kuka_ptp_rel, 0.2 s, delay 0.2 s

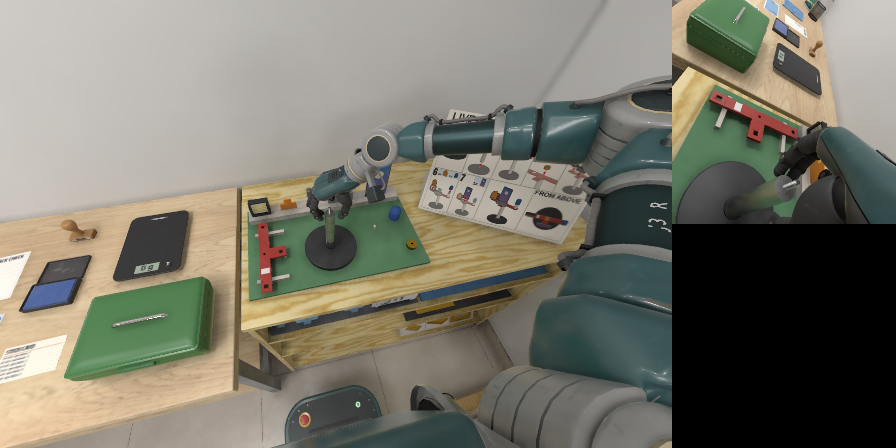R joints 105 51 -121 106 115 -36 -35, 502 -94 157, 1 -1 -100, 28 96 -1, 34, tips 14 22 124, 23 71 125, 6 71 125, -10 40 66, -21 39 59. Torso joints 800. Base. Head -13 53. Camera 126 -21 633, 58 -13 -80, -22 -97 0

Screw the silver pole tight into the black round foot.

PTP_REL {A1 -3.41, A2 -6.08, A3 4.21, A4 -9.36, A5 5.28, A6 -16.21, A7 -21.94}
GRIP(34.0)
SET_torso({t1 1.1})
